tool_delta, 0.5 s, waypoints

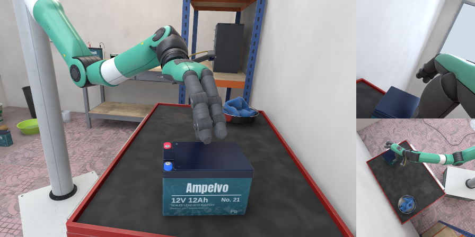R 58 166 366, 23 86 -45, 4 -47 -88, 119, tips 22 -14 152, 30 130 154, 6 130 155. Camera 301, 1 36 93, 100 -4 0

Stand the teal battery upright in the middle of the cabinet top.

R497504503498499501500t500500501i500500500m500501500
